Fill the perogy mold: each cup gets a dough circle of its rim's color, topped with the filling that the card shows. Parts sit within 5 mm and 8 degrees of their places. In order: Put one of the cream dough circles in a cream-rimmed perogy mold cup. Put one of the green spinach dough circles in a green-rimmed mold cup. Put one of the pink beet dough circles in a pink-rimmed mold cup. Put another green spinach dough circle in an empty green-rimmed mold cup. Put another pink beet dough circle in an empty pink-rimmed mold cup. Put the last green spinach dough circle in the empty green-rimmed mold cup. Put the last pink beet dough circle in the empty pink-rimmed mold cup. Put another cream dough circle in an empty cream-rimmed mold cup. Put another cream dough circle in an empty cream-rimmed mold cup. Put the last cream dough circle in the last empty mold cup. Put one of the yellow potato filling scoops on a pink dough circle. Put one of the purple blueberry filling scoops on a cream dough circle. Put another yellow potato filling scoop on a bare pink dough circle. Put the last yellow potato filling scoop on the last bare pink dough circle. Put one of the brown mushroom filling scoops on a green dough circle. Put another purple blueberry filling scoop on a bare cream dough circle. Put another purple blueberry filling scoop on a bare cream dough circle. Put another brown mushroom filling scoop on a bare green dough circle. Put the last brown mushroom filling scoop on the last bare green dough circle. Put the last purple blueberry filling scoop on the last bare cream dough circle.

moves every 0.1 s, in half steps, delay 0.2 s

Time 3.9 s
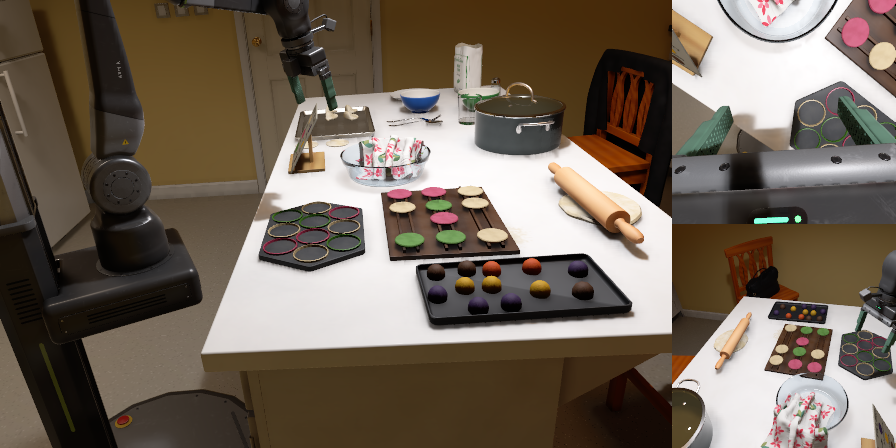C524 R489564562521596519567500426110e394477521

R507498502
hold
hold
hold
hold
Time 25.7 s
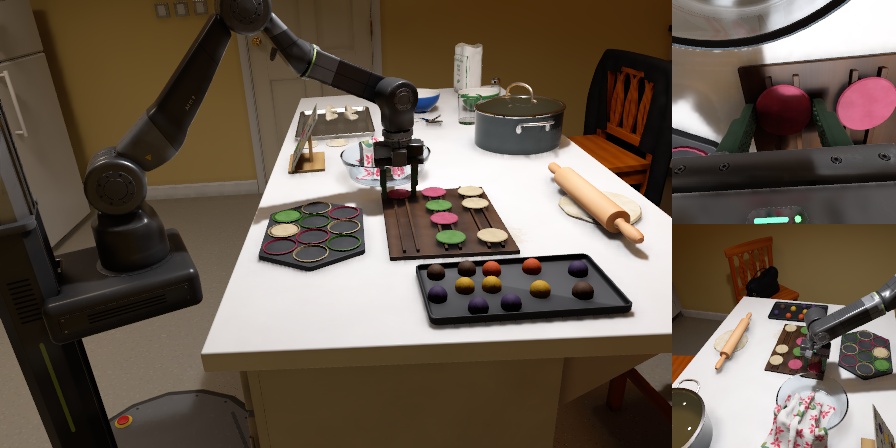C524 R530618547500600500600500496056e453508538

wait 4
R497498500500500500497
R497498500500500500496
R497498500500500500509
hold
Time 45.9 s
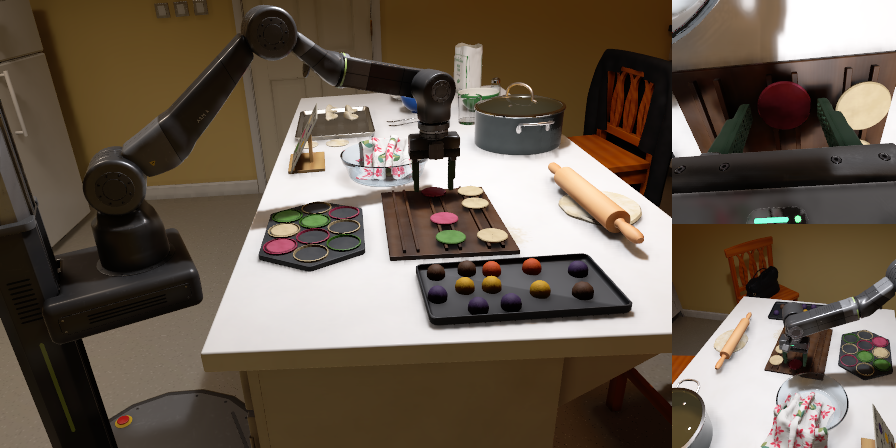C524 R550617547500600500600500496068e465521538

R497500500500500500496
hold
R499498498500500500497
hold
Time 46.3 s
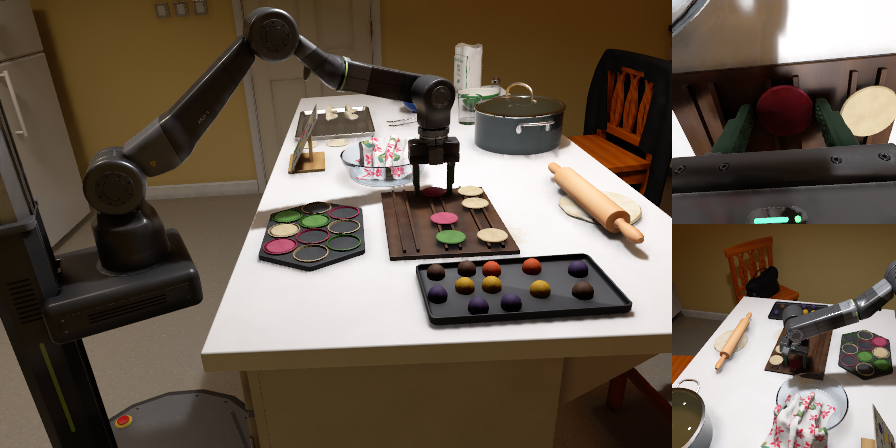C524 R550618547500600500600500496064e465521538

R498498501500500500497
R498498501
R497498500500500500497
hold
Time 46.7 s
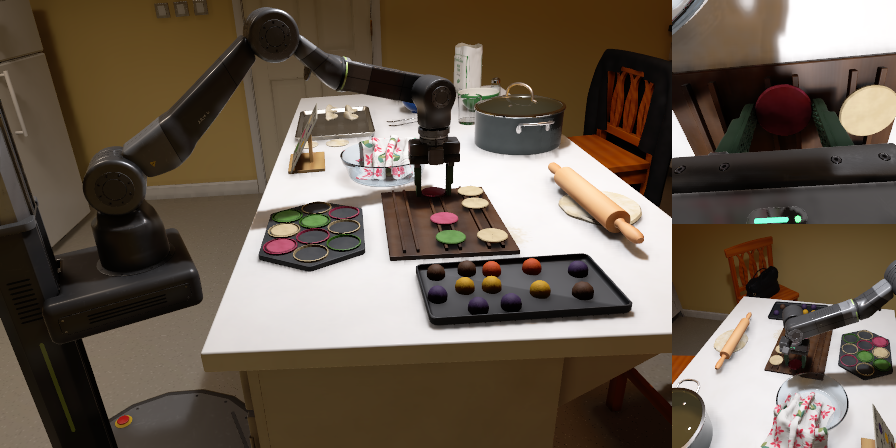C524 R550618547500600500600500496058e466522539

hold
hold
R498476501
R493452498
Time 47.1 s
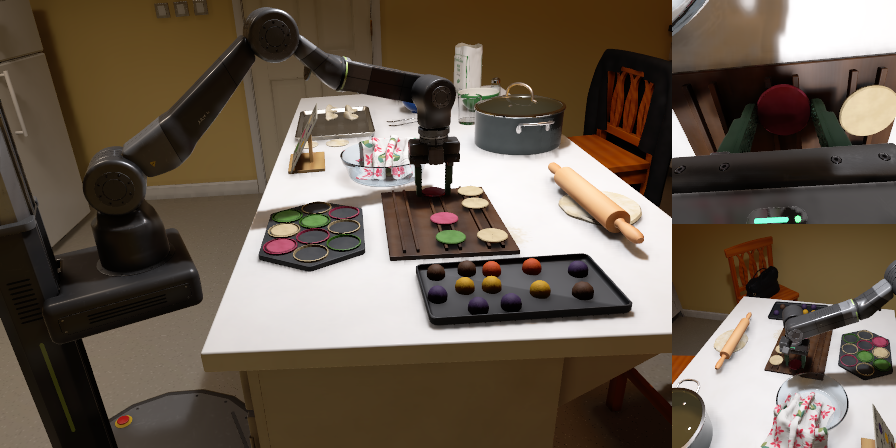C524 R550618547500600500600500496055e465521538

R467440480
R436442460
R416454448
R409470443
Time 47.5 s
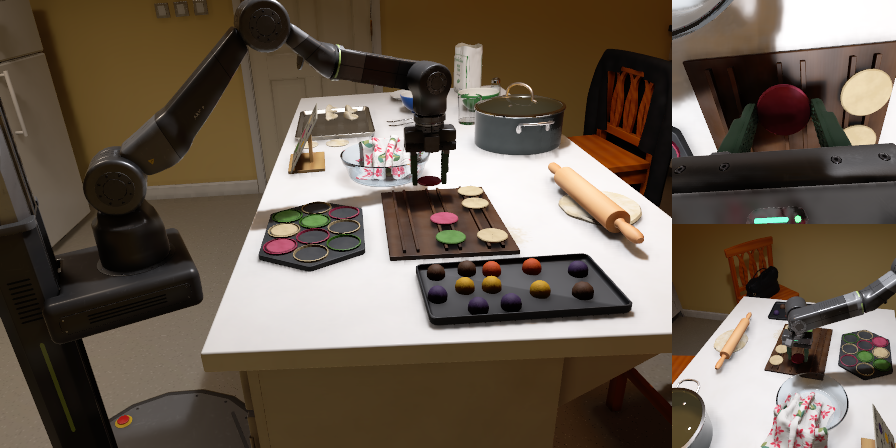C524 R543607542500600500600500496055e458511535

R407482443
R405488442
R405494442
R405496442
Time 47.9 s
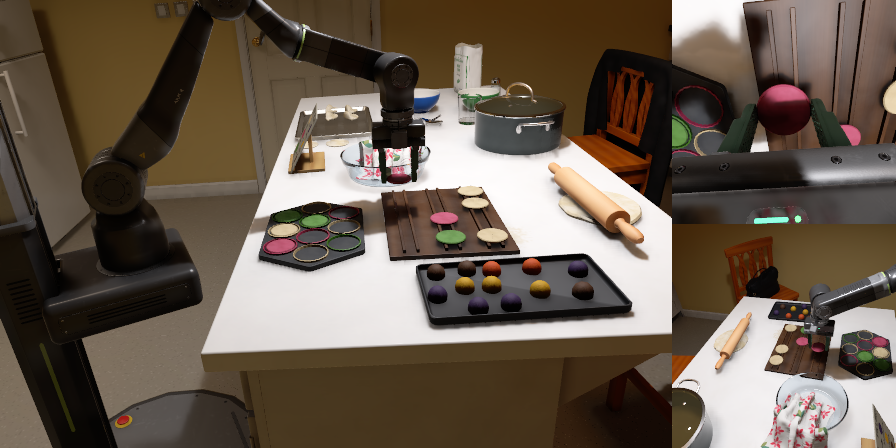C524 R523603529500600500600500496055e443497528

R405500442
R405504442
R405508442
R407512443
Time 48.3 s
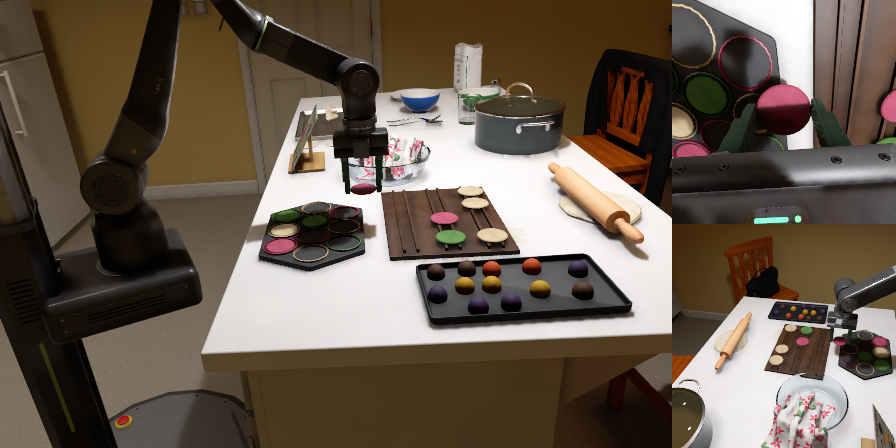C524 R503603516500600500600500496055e430488521

R412520446
R421526451
R443530464
R465528480
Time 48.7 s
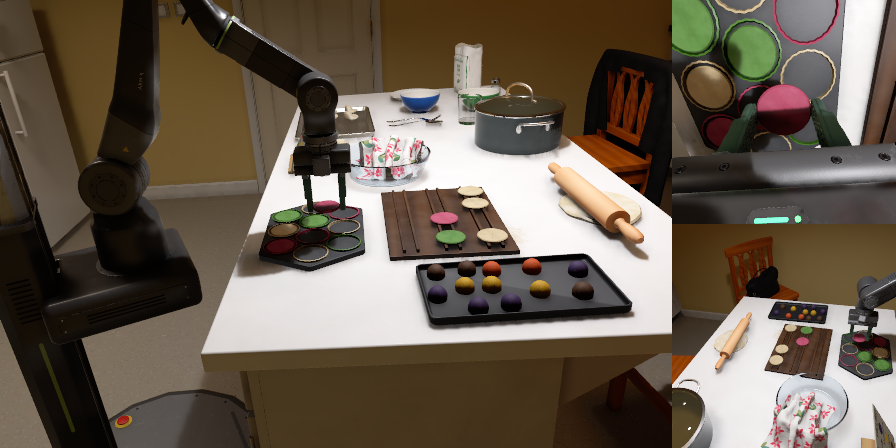C524 R483608503500600500600500496055e420483516

R485516492
R496504498
R498500501
hold
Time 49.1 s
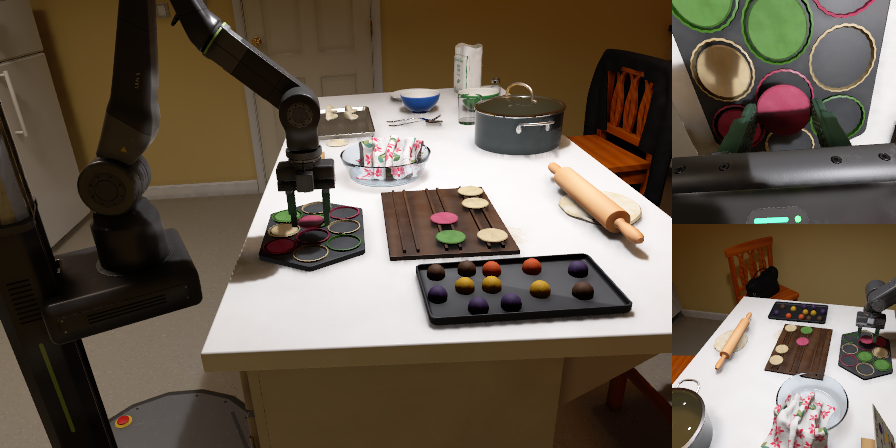C524 R480612502500600500600500496055e420483515

hold
R500512500
R500524500
R500526500
R498520501500500500513
R498512501
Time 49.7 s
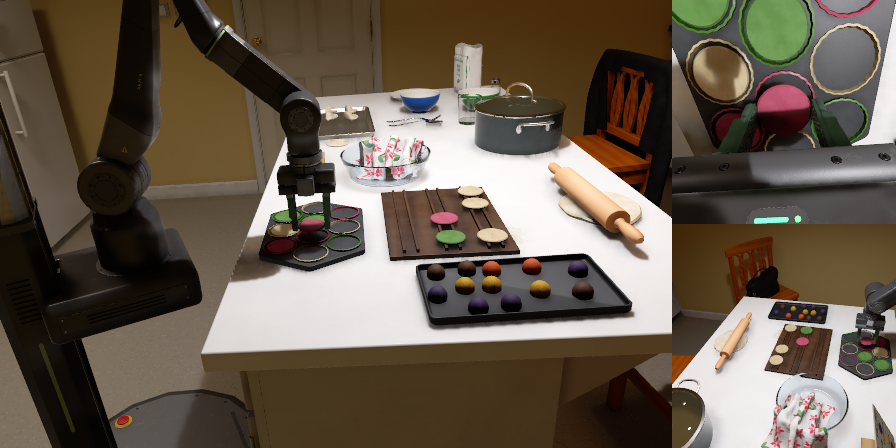C524 R480615502500600500600500496055e424485515

R498504501
R497500500
hold
hold
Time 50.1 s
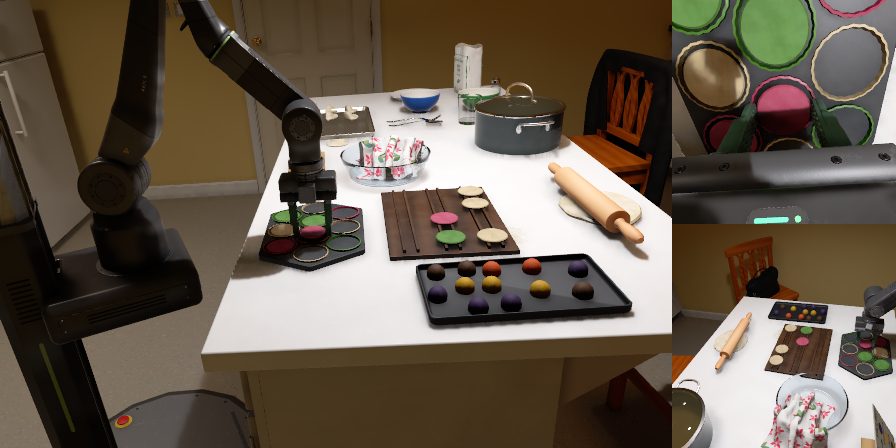C524 R480617502500600500600500496068e426485515

hold
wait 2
R498478501
R504454499
R533442493
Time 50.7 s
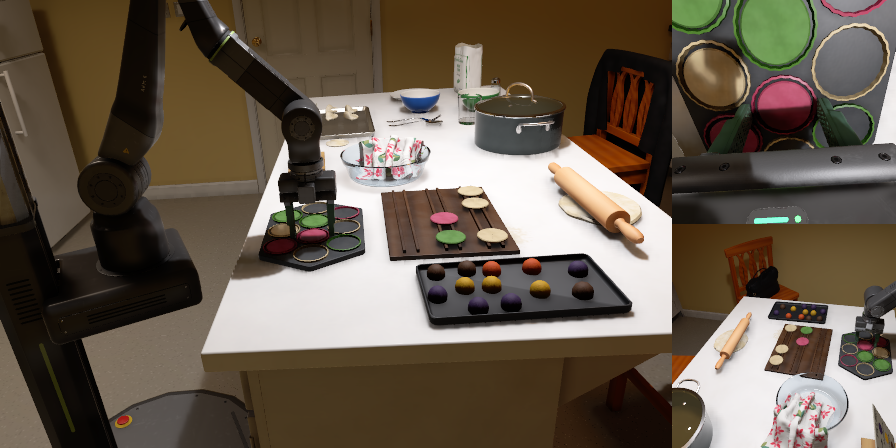C524 R480616502500600500600500496068e424485515

R566446485
R591462480
R600476478
R602486478
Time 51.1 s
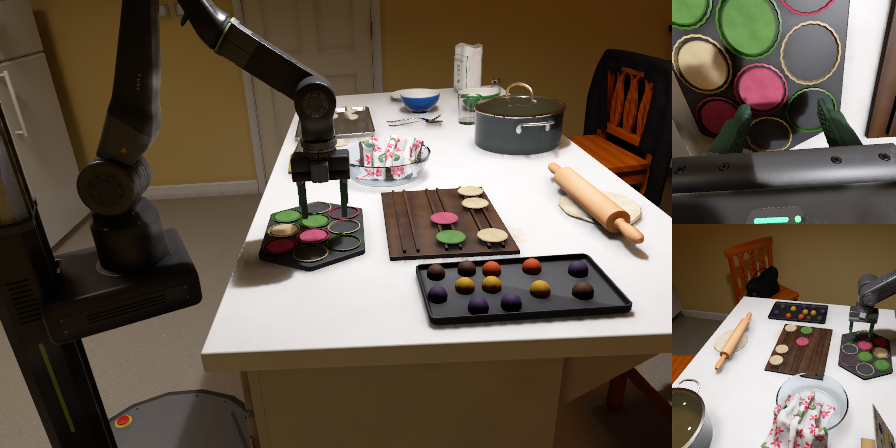C524 R493605499500600500600500496068e425485514

R602492478
R604496477
R604500477
R602506478
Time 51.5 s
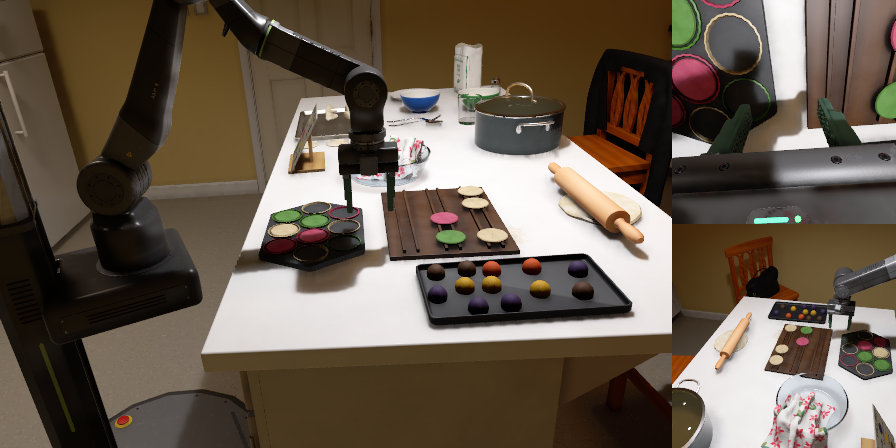C524 R519603493499600500600501496068e441494512

R600510478
R592516479
R584522481
R561526488
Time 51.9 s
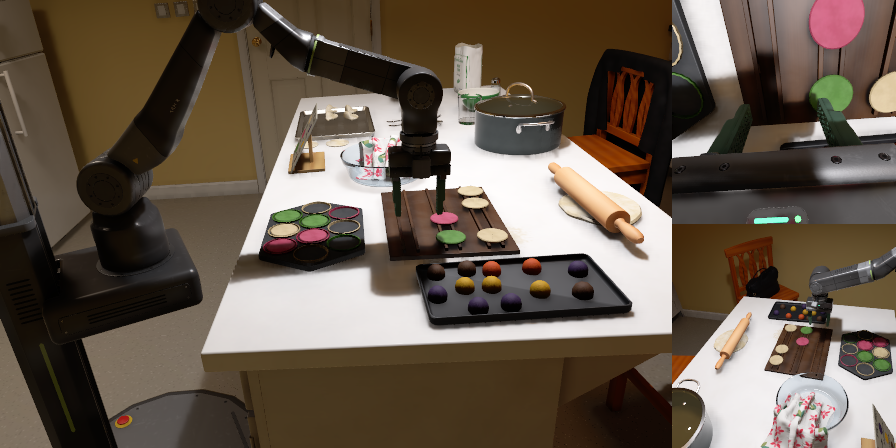C524 R541606489499600500600501496068e457507509

R536524493
R513512497
hold
hold
